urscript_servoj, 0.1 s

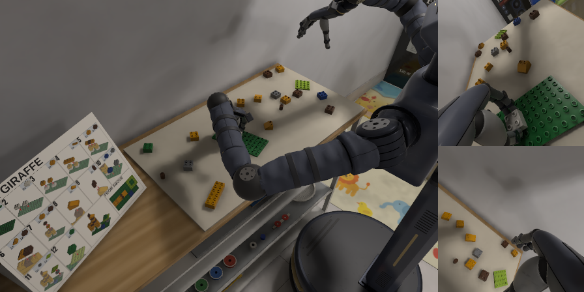R joints 108 43 -76 116 78 -97 71, 493 -134 298, 0 0 -100, 100 0 0, 96, tips 15 -12 123, 21 106 124, 4 106 125, -13 107 122, -28 104 102. L joints 60 52 -60 91 98 -70 -48, 540 214 39, 0 0 -100, -22 98 0, 26, tips 15 -26 124, 23 -66 125, 7 -67 125, -10 -43 56, -22 -42 51. Torso joints 570. Camera -72 937 889, 50 -51 -70, -71 -70 0
servoj([1.8846, 0.7422, -1.3240, 2.0172, 1.3587, -1.6903, 1.2326]) # right
rq_move(0) # right
set_thumb([0.015, -0.012, 0.123]) # right
set_index([0.021, 0.106, 0.124]) # right
set_middle([0.004, 0.106, 0.125]) # right
set_ring([-0.013, 0.107, 0.122]) # right
set_little([-0.028, 0.104, 0.102]) # right
servoj([1.0420, 0.8997, -1.0387, 1.5859, 1.7136, -1.2151, -0.8301]) # left
rq_move(186) # left
set_thumb([0.015, -0.026, 0.124]) # left
set_index([0.023, -0.066, 0.125]) # left
set_middle([0.007, -0.067, 0.125]) # left
set_ring([-0.010, -0.043, 0.056]) # left
set_little([-0.022, -0.042, 0.051]) # left
set_torso([0.570])

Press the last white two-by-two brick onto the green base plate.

servoj([1.8841, 0.7419, -1.3243, 2.0159, 1.3585, -1.6899, 1.2316]) # right
servoj([1.0421, 0.8918, -1.0419, 1.5801, 1.7093, -1.2152, -0.8292]) # left
rq_move(225) # left
set_thumb([0.018, -0.053, 0.115]) # left
set_index([0.021, -0.052, 0.121]) # left
set_middle([0.005, -0.054, 0.120]) # left
set_ring([-0.011, -0.042, 0.057]) # left
set_little([-0.021, -0.041, 0.051]) # left
